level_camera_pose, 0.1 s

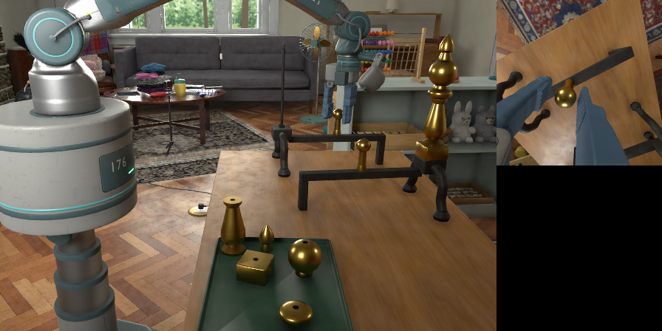R 269 299 1219, 0 100 0, 75 0 -66, 46. Base. Camera 439, 0 34 94, 100 0 0
R567575555500600500575500434046 B500500500

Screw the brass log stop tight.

R568575557500600500596500473046
